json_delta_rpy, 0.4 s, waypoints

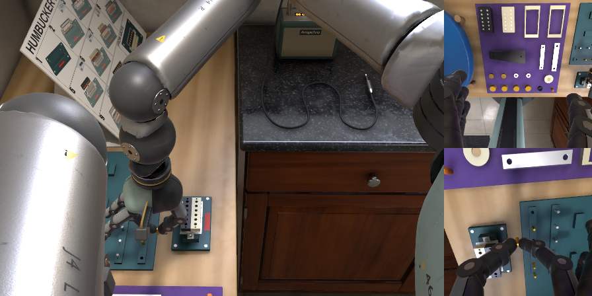R 469 -272 68, 5 0 -100, 99 8 5, 1, tips 0 -10 145, 23 90 139, 0 8 146, -23 91 139. L 485 -28 256, 0 0 -100, 0 -100 0, 126, tips 0 76 145, 23 -74 147, 0 -74 147, -23 -74 147. Base. Camera 311 150 769, 7 -66 -75, -100 -10 0

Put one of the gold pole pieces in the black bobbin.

{"right": {"position": {"x": -25.1, "y": -23.6, "z": -3.7}, "rotation": {"roll": -0.3, "pitch": 0.2, "yaw": 0.1}, "grip": 0.00, "thumb": {"thumb_x": 0.0, "thumb_y": 3.7, "thumb_z": -1.6}, "index": {"index_x": 0.0, "index_y": -2.4, "index_z": 1.4}, "middle": {"middle_x": 0.0, "middle_y": -7.4, "middle_z": -3.1}, "ring": {"ring_x": 0.0, "ring_y": 2.2, "ring_z": -2.0}}, "left": {"position": {"x": -0.1, "y": 0.6, "z": 0.1}, "rotation": {"roll": -0.1, "pitch": -0.1, "yaw": 0.0}}, "base": {"forward": -0.1, "left": 0.1, "turn_left": 0.0}}
